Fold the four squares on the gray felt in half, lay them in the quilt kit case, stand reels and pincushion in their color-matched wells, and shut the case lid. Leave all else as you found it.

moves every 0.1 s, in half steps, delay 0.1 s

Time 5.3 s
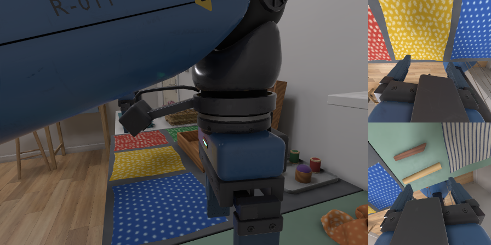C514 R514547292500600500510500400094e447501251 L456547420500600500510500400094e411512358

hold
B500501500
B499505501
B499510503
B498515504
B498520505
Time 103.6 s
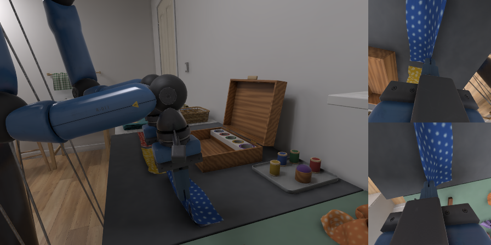C514 R502568350509600503595490530002e417518342 L489568391509600503405510470002e417515434

R536442518503500494500 L536442518503500494500
R538442522503500494500 L537442520503500494500
R539442524502500492500 L537444525503500494500
R535446524 L536448526503500494500
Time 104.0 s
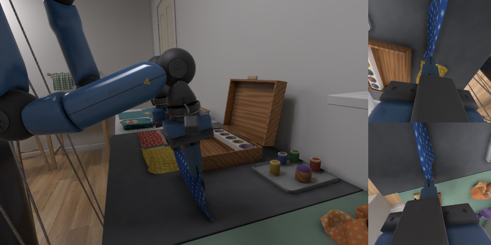C514 R510556354514599505594485530002e424518343 L497556395514599505406515470002e421514433

R531452526501500495500 L531452526501500495500
R528458532 L527456531501500495500
R522462538501500497500 L522460538
R515462549501500497500 L515462549501498497500
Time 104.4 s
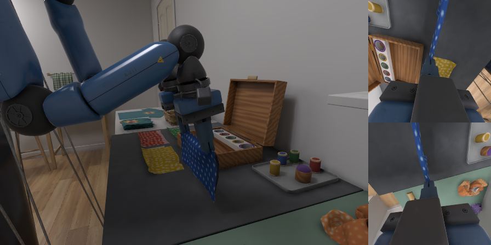C514 R517545360519598506594481530002e432516345 L504545401519598506406520471002e426512433

R510464561502498496500 L510464561501498497500
R509466567 L507468568501500497500
R506472570 L506472570
R509480571 L509480571502500499500
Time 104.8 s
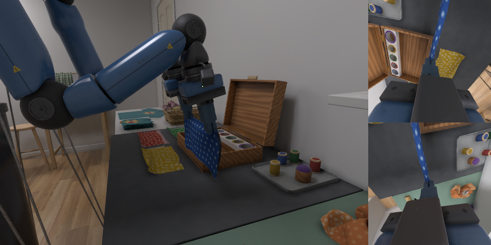C514 R520537373521598507593478530002e438514350 L507537413521598506407522470002e427512437

R513488571501500497500 L513488571
R518494571 L518494571
R522498570500500500500 L522498570
R527498575 L527500575
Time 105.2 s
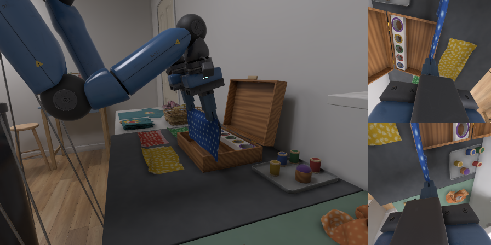C514 R523534389522597507593477530002e444511356 L510534429521598507407522470002e428513441

R529498578501500502500 L532500579
R532500579 L533500580501500502500
R533500578501500502500 L533500578499500503500
R533498573499500503500 L533498573
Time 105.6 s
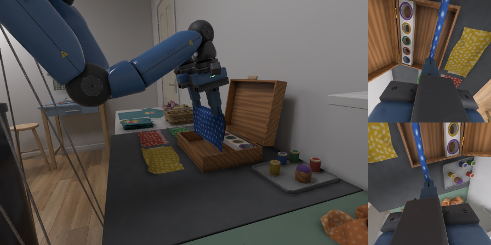C514 R529534406520598507593478530002e452505365 L516534447520598507407521470002e432511447

R532498567 L532498567501500502500
R529498557500500500500 L528498556
R524498546501500502500 L525498548501500502500
R522500538499500503500 L522500538499500503500
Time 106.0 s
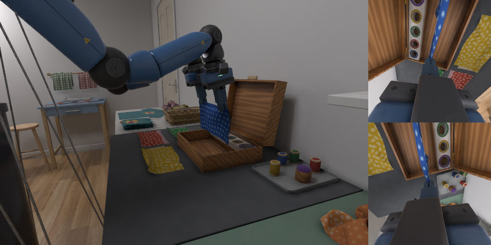C514 R537534421519598506593480530002e461496375 L524534461519598506407520470002e439508452

R522502531 L522502531
R522502526501500502500 L520504527
R519504526501500502500 L518506524499500503500
R517506522499500503500 L517504522
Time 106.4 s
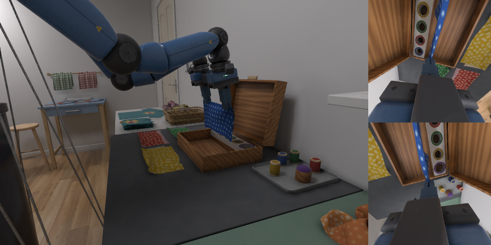C514 R542535428517598506594482530002e467488380 L529535469517598506406518470002e444504455

R515506519 L515506519
R511504515 L512506516500500500500
R506504510500500500500 L509504511
R506500506
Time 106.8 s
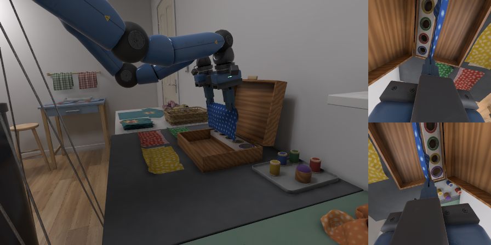C514 R545536433515599505594484530002e471482384 L532536473515599505406516470002e448502458

L501498502500500500500
R499500498
hold
hold
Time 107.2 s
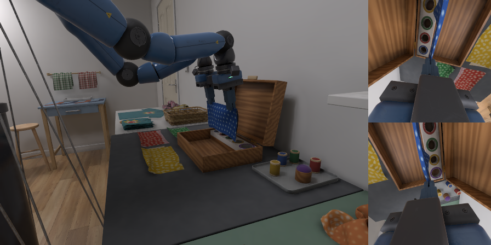C514 R546537434515599505594484530002e472480385 L533536474515599505406516470002e449501458

hold
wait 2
R502512499 L502512499
R504524500 L503526498499500503500
R506532499499500503500 L503534498
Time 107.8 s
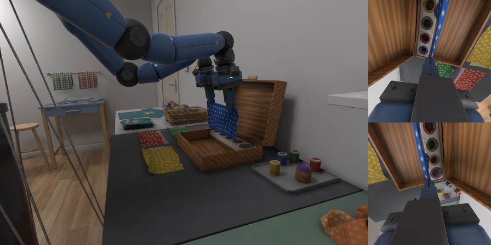C514 R546538434515599505594484530002e472480385 L533537474515599505406516470002e448501458

R507536500 L507536500
R504536500 L504536500
R502534499500500500500 L502532499501500502500
R499526498 L498528497
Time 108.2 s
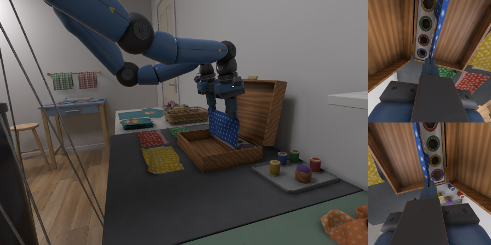C514 R547546433514599505594486530002e474476386 L535546474514599505406515470002e449501458

R494522497499500503500 L494522497498500501500
R488520495 L486520496
R484516496 L484518496
R479518496 L481518495501500502500
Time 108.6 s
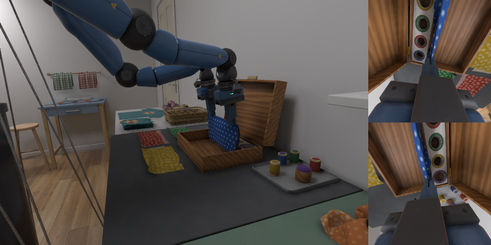C514 R546551433512599504594487530002e475475386 L533551473513599504406513470002e447502458

R478520494498500501500 L480518493
R477522492499500503500 L477520492499500503500
R477522492499500503500 L475524493
R473526490499500503500 L474526492499500503500
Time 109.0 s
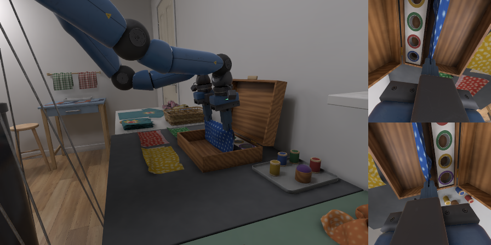C514 R542556432511599504595488530002e471481384 L529556472511599504405512470002e444505457

R473526490499500503500 L473526490499500503500
R472528491499500503500 L472526491498500504500
R472528491499500503500 L472526491
R473528490499500505500 L473528493499500503500
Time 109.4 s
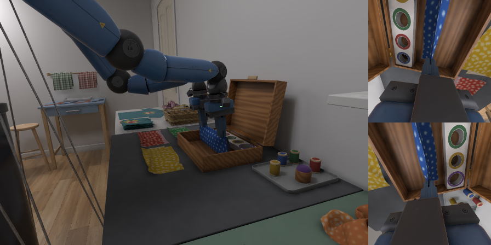C514 R536562430509600503595490530002e467487382 L523562470509600503405509470002e439508456

R474528492 L474528492500500504500
R474528492498500504500 L474528492499500505500
R474530492498500504500 L474530492
R477526492500500504500 L474528492498500504500
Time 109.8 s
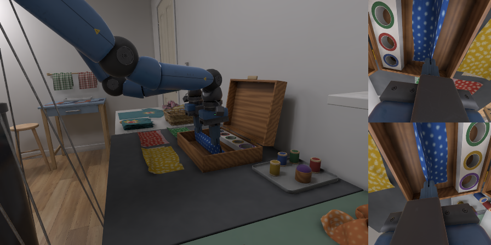C514 R530568428506600502595494530002e463491381 L517568468506600502405506470002e435510455

R477526492500500504500 L477526492499500505500
R479524491498500504500 L480524493
R480524493498500504500 L480524493499500503500
R480522493499500503500 L480522493499500503500
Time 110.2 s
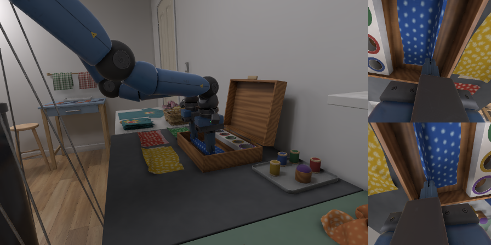C514 R525574426503600501595497530002e462493380 L512574467503600501405503470002e431511454

R481520495499500503500 L481520495498500504500
R484518496499500503500 L485516495
R489512497499500503500 L488512495499500503500
R494506497
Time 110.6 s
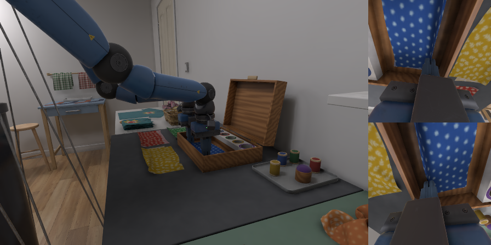C514 R521579425501600500595499530002e460495379 L508579466501600500405501470002e429512454

L497502499
L500500500
hold
hold
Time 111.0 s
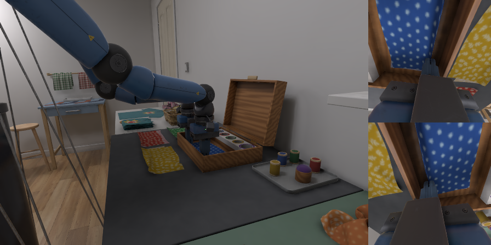C514 R520580425500600500595500530002e460495379 L507580465500600500405500470002e429512454

hold
R503498501500500500512 L503498501500500500512
R504498502500500500514 L503498501500500500514
R503498501 L503498501
R503496501500500500516 L503496501500500500508
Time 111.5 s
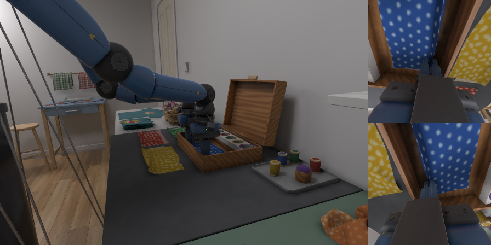C514 R521580425500600500595500530002e460494379 L508580465500600500405500470016e429512454

L503494501
R500494500 L500494500
R500488500 L500490500
R500482500 L500482500
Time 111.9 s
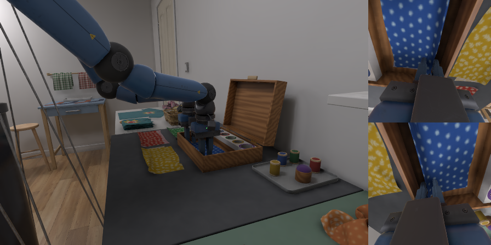C514 R521578425500600500595500530018e461494379 L508578465500600500405500470018e430512454

R499474498 L500474500
R499468498 L497468499
R498468501 L497468499
R497468499 L497468499
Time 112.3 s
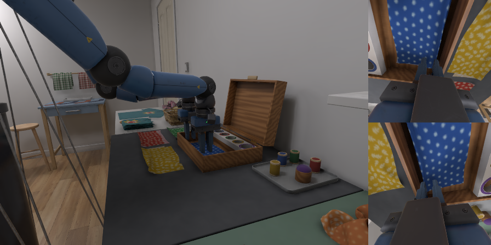C514 R521572425500600500595500530018e459496378 L508572465500600500405500470018e429512454

R492468498 L494468497
R486470496 L488470495
R484476496 L484474496
R485480495 L483480494
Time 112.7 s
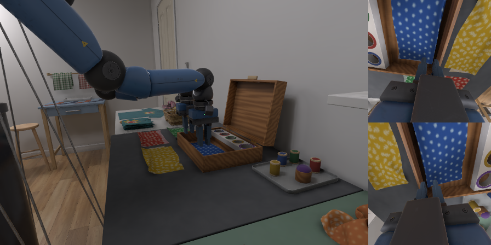C514 R519566424500600500595500530018e456499376 L506566465500600500405500470018e428513453

R490488494 L488488495
L497496499
R500500500
hold
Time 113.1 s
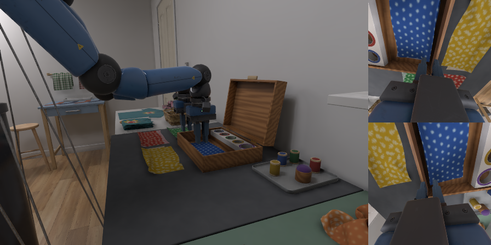C514 R517564424500600500595500530018e454501375 L504564464500600500405500470018e426514453

hold
hold
R478500499 L478500499500500500503
R455502498500500500503 L456500496500500500504
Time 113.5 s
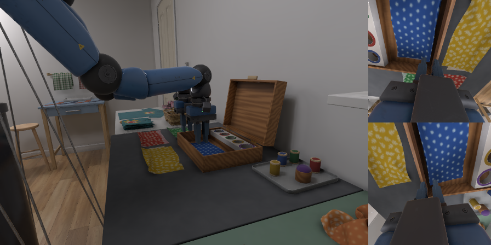C514 R517564424500600500595500530018e454501375 L504564464500600500405500470018e426513453

R439502498 L440502493
R431502496 L431502493500500500506
R427504494 L427504494
R427504494 L429504493
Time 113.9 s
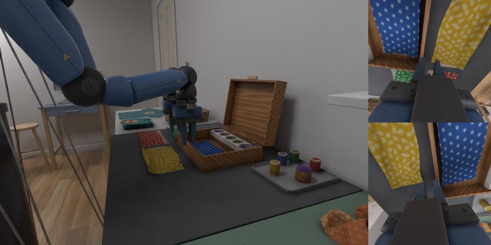C514 R503564423500600500595500530021e445507371 L490564463500600500405500470024e414517451

R431504493 L432504491
R437508490 L437506488500500500503
R442512487 L445512485
R447516484 L449518483
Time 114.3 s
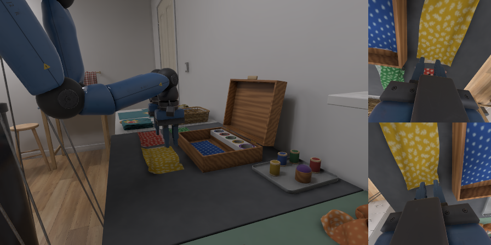C514 R488566421500600500595500530021e434513365 L476566461500600500405500470027e399519449

R449524483 L449524483
R449530483 L451530482
R452532484 L454532485
R457532486 L458532487500500500503
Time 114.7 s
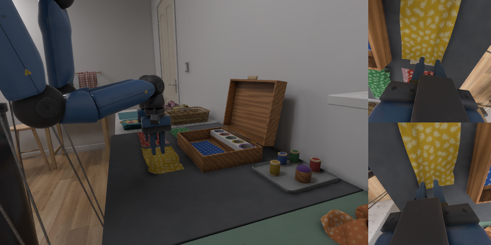C514 R477571418500600500595500530021e425516358 L465571457500600500405500470027e387518448

R466528490 L466526490
R474520492 L476520491
R486510496 L488510495
hold
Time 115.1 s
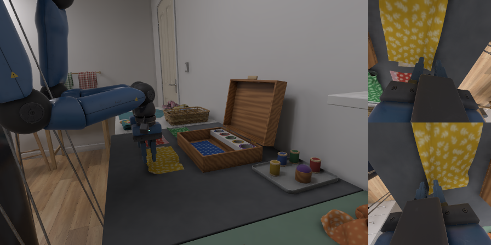C514 R470577416500600500595500530021e420517354 L458577455500600500405500470030e379517447

L501500502
R500500500
hold
hold
R500510500 L502510499
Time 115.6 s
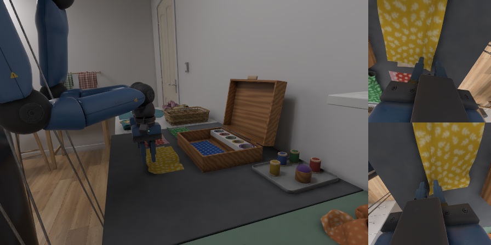C514 R470577416500600500595500530021e420518353 L458577455500600500405500470030e378517447

R501520502 L503520501
R502522503 L503522501
R502522503 L503522501
R501518502 L502518499
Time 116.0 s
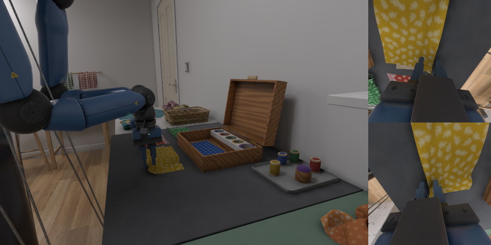C514 R470580416500600500595500530021e420517354 L458580455500600500405500470030e379517447

R500514500 L500514500
R500510500 L498510501
R500506500 L498506501
hold
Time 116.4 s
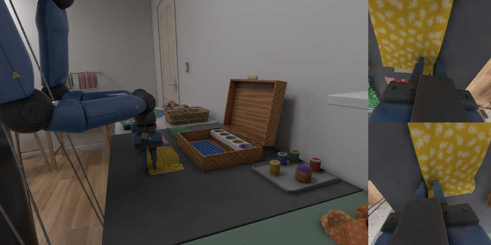C514 R470584416500600500595500530021e420517354 L459584455500600500405500470030e379517447

L500502500
L500502500501500502496
hold
L499502498500500500492
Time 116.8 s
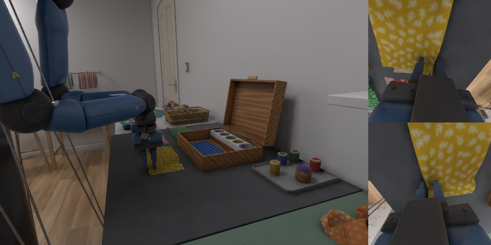C514 R470584416500600500595500530021e420517354 L459584455500600500405500470030e380517447

R500502500 L497502499
R500502500500500500497 L495502499498500501496
hold
R500502500500500500493 L497502499501500502496
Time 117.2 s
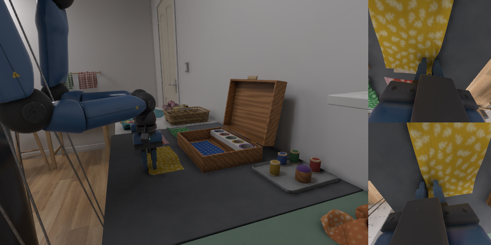C514 R470584416500600500595500530021e420517354 L458584455501600500405501470019e379517447

R503502501 L497502499
R503502501500500500490 L495502499500500500496
hold
R503502501500500500497 L497502499498500501497
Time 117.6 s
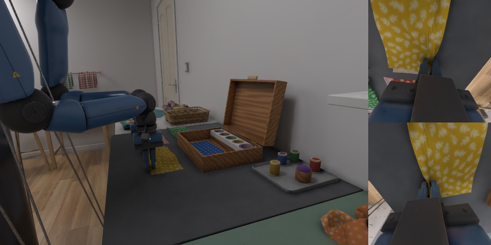C514 R470584416500600500595500530012e421517354 L458584455501600501405501470012e379517447

L497502499
R504502500500500500497 L496502498501498502497
L495502499
R502506499
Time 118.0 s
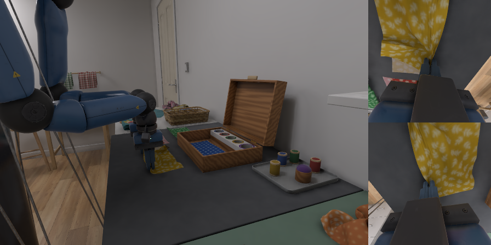C514 R471584417500600500595499530002e421517355 L457584455500600500405501469007e378517447

R503504501 L496504500
L497502499500500500495
L497502499
R504504502 L497502499
